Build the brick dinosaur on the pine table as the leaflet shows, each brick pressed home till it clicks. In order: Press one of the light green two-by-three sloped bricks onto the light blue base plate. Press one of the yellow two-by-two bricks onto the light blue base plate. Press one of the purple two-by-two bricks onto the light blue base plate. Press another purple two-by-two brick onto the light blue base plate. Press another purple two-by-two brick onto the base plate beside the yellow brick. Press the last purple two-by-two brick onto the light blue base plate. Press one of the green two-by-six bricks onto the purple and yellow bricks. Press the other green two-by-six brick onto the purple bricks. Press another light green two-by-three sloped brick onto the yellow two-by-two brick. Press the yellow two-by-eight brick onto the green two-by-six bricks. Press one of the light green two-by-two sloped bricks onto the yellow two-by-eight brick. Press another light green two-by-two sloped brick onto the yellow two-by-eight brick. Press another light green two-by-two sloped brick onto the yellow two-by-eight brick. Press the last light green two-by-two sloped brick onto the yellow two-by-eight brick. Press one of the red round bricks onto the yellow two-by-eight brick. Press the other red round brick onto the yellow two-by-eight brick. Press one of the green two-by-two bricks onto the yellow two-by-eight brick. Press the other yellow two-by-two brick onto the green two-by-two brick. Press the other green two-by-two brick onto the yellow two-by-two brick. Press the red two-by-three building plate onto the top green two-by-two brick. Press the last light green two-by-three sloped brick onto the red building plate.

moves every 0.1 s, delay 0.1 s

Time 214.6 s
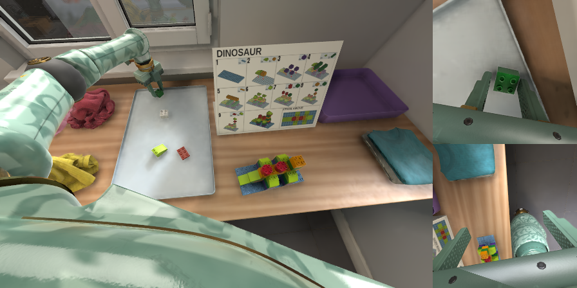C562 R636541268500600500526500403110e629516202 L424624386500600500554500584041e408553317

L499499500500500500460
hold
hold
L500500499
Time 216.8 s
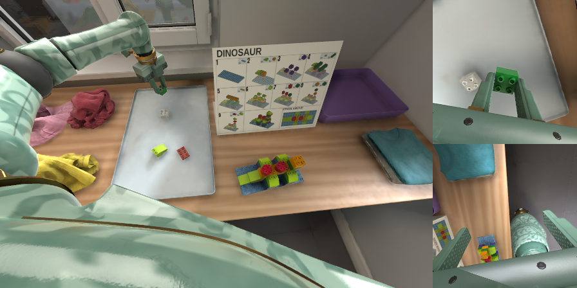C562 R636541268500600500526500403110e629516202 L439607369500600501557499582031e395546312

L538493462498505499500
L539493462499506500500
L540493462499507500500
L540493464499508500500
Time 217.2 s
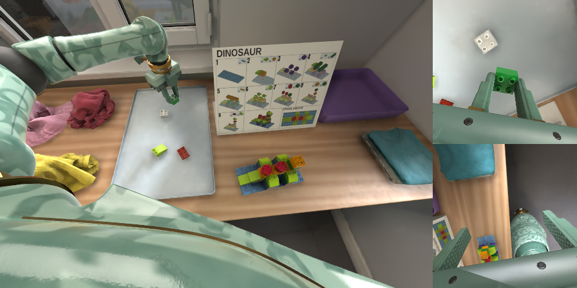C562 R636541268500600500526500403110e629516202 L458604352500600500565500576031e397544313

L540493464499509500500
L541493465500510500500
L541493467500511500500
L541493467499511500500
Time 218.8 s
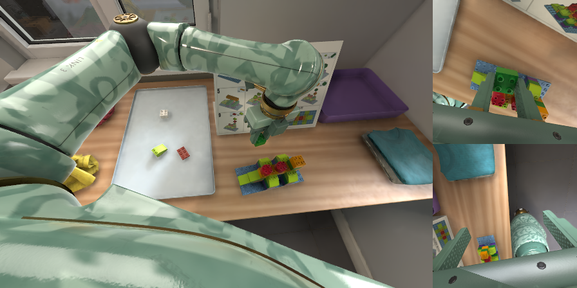C562 R636541268500600500526500403110e629516202 L535592301499600500596501529031e466537320

L547494478500505499500
L542497481500503499500e540504477
L536501485500502499500
L524505490500502499500
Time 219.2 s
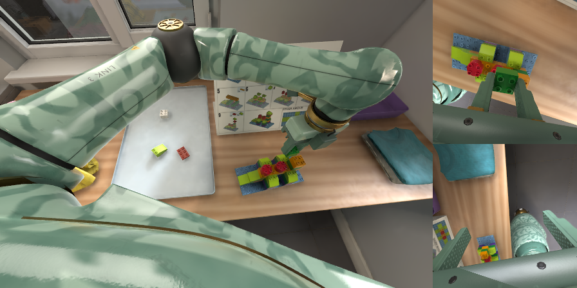C562 R636541268500600500526500403110e629516202 L552591294499600499597501524031e484538311

L513506495
L505504499
hold
L500500500
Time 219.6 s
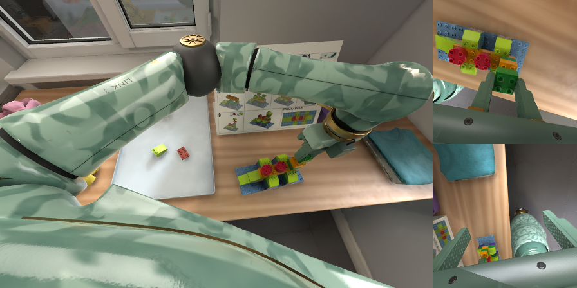C562 R636541268500600500526500403110e629516202 L557593292500600499598500522031e487539308

hold
hold
L501503500501500500500
L502506500
L501508500
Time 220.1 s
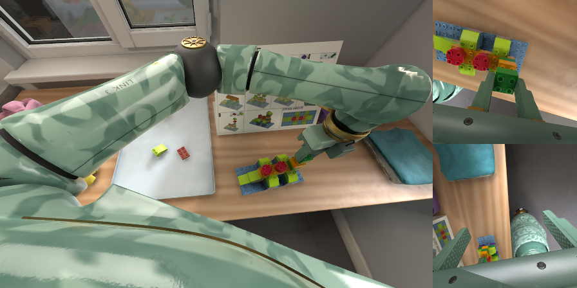C562 R636541268500600500526500403110e629516202 L558595292500600500598500522031e488540307

L500508500
L500507500
L500505500
L500503500
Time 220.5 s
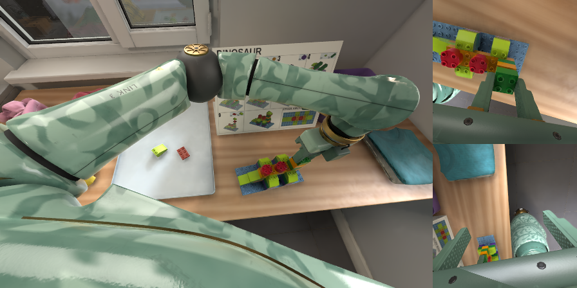C562 R636541268500600500526500403110e629516202 L558598292500600500598500522031e488542307

L499504500
L499507500
L499510500
L500512500
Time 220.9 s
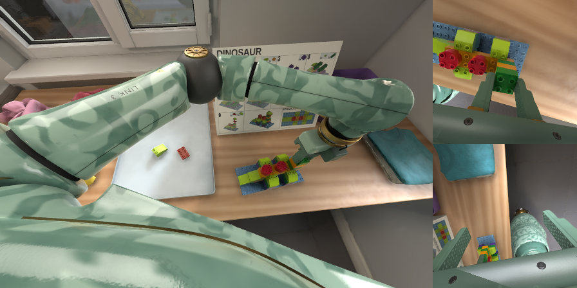C561 R636541268500600500526500403110e629516203 L558599292500600500598500522031e488543307

L500514500
L500514500
L499512500
hold
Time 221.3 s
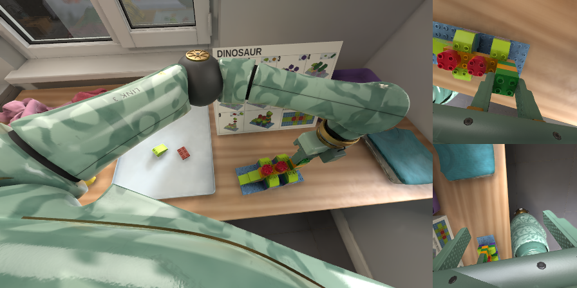C561 R636541268500600500526500403110e629516203 L558600292500600500598500522031e488544307

hold
L499505500
L499501500500500500510
L499500500500500500504
hold
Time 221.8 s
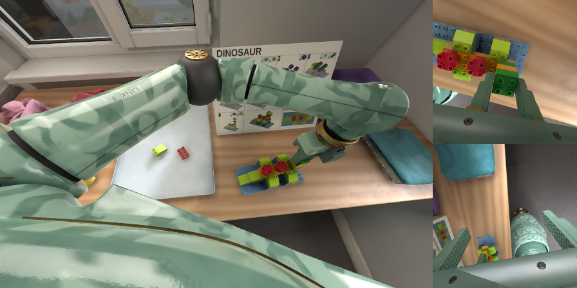C562 R636541268500600500526500403110e629516202 L558600292500600500598500522041e487544307

L500499499
hold
hold
hold
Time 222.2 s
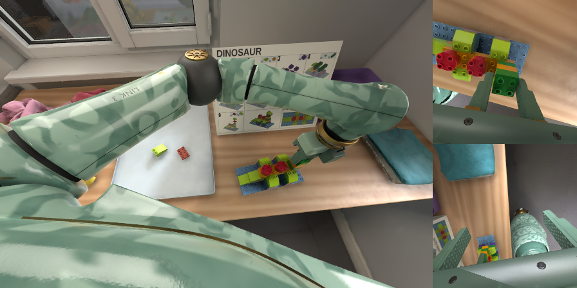C562 R636541268500600500526500403110e629516202 L558600292500600500598500522035e488544307

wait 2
L499492500
L497483500
L486477502
L473476505500499500505
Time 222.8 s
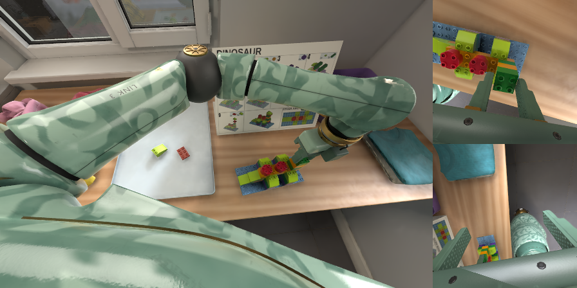C562 R636541268500600500526500403110e629516202 L557596292500600500598500522035e485540309

L459488508500498501500
L450502509499497501500
L447511510499496501500
L447514510500495501500
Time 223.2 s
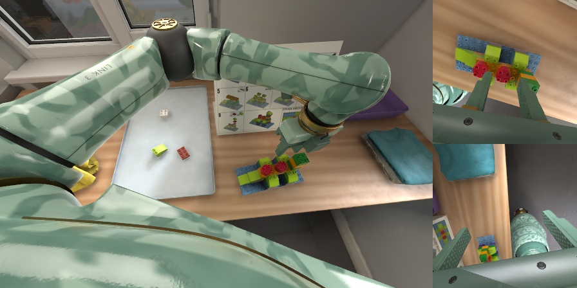C562 R636541268500600500526500403110e629516202 L536593296500600500596499526040e468538320

L447514510500494501500e451510516
L447514510499493501500
L447515510499492501500
L447515510500492500500
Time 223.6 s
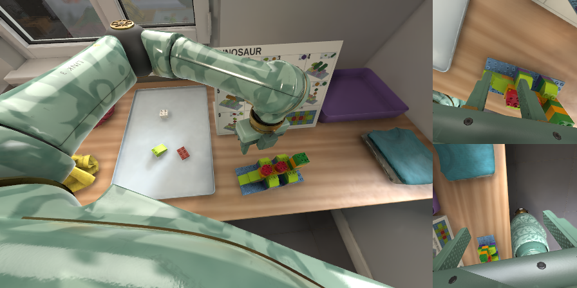C562 R636541268500600500526500403110e629516202 L516598300500600500594500535040e446541325

L447515509500492500500
L447514510500491501500
L448514510499492501500
L448515510499492501500
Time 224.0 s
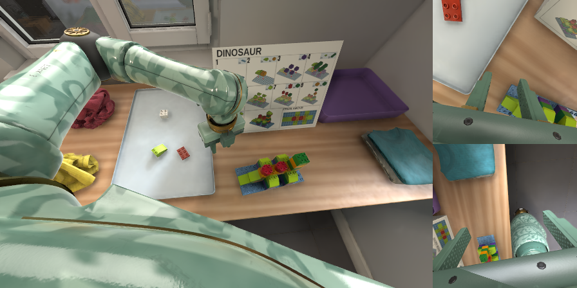C562 R636541268500600500526500403110e629516202 L491605304501600500588499547040e421545323

L448515510500493501500e443511480
L450515509500494500500
L455516508500496500500
L463517507500497500500
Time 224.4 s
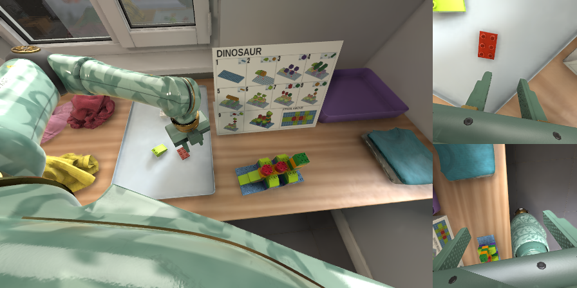C562 R636541268500600500526500403110e629516202 L471611308501600500584499555040e397549313

L476515505
L487511503500498501500
L495506501
L499502500
